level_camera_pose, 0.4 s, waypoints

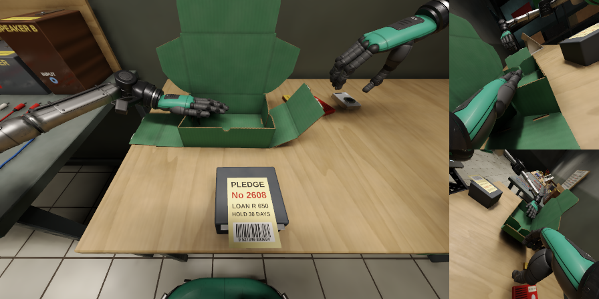R 319 179 360, -12 99 2, -99 -12 2, 62, tips 15 9 124, 21 85 125, 4 85 125, -12 86 122, -27 88 109. L -81 319 358, 45 88 -15, -89 44 -11, 27, tips 50 -106 74, 27 -143 97, 4 -153 102, -18 -145 98, -40 -121 87. Base. Head 0 30. Camera 331, 0 76 65, 100 0 0
R580545340488599502401488502062t500500500i500500500m500500500r500500500l500500500 L480580339545588485411544489027t500500500i500500500m500500500r500500500l500500500 B500500500 E500500

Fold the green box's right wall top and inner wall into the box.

R578560341490599501401490502062i500501500 L479585339546586481411545487029t504502500l499498494
